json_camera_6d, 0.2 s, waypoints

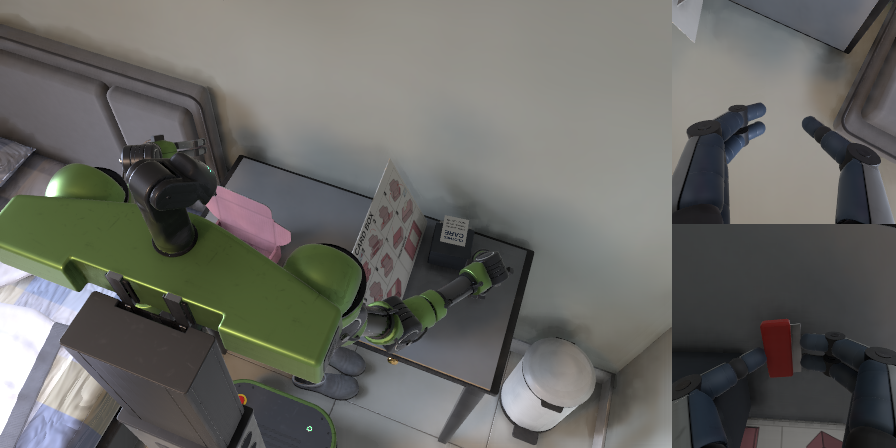R 413 181 1783, 0 55 83, -14 83 -54, 31, tips 0 -25 129, 12 23 130, -12 23 130. L -384 -214 1624, 59 -25 77, -80 -12 58, 40, tips 0 29 145, 12 -28 146, -12 -28 146. Base. Camera 1633, 1 -55 -84
{"right": {"position": [0.413, 0.181, 1.783], "rotation": [0.990, 0.118, -0.080, -0.143, 0.826, -0.545], "gripper": 0.031, "thumb": [0.000, -0.025, 0.129], "index": [0.012, 0.023, 0.130], "middle": [-0.012, 0.023, 0.130]}, "left": {"position": [-0.384, -0.214, 1.624], "rotation": [0.054, 0.962, 0.267, -0.804, -0.116, 0.583], "gripper": 0.040, "thumb": [0.000, 0.029, 0.145], "index": [0.012, -0.028, 0.146], "middle": [-0.012, -0.028, 0.146]}, "base": [0.000, 0.000, 0.000]}

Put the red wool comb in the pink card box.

{"right": {"position": [0.413, 0.180, 1.781], "rotation": [0.990, 0.118, -0.079, -0.142, 0.826, -0.546], "gripper": 0.016, "thumb": [0.000, -0.021, 0.128], "index": [0.012, 0.021, 0.129], "middle": [-0.012, 0.021, 0.130]}, "left": {"position": [-0.384, -0.214, 1.624], "rotation": [0.055, 0.962, 0.266, -0.804, -0.116, 0.584], "gripper": 0.040, "thumb": [0.000, 0.029, 0.145], "index": [0.012, -0.027, 0.147], "middle": [-0.012, -0.028, 0.146]}, "base": [0.000, 0.000, 0.001]}
